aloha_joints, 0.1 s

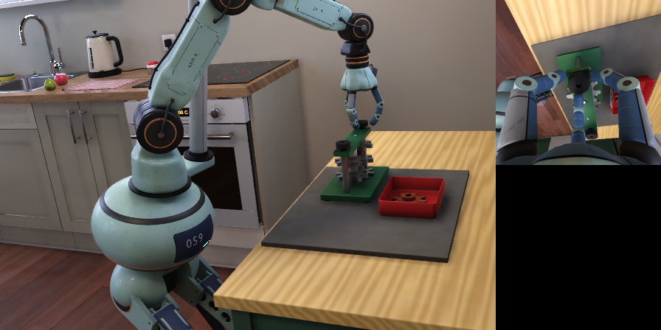R joints -51 22 89 -10 61 84, 325 399 167, 0 0 -100, 88 -48 0, 43, tips 0 -30 147, 26 15 147, -25 15 146. Torso joints 161. Base. Camera 1054 -973 587, -61 73 -31, 79 60 -12
[-0.891, 0.392, 1.561, -0.173, 1.071, 1.463, 0.30, 0.000, -0.030, 0.147, 0.026, 0.015, 0.147, -0.025, 0.015, 0.146, 0.161, 0.000, 0.000, 0.000]

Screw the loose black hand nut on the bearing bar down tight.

[-0.890, 0.391, 1.561, -0.173, 1.070, 0.947, 0.31, 0.000, -0.030, 0.147, 0.026, 0.015, 0.147, -0.025, 0.014, 0.146, 0.161, 0.000, 0.000, 0.000]
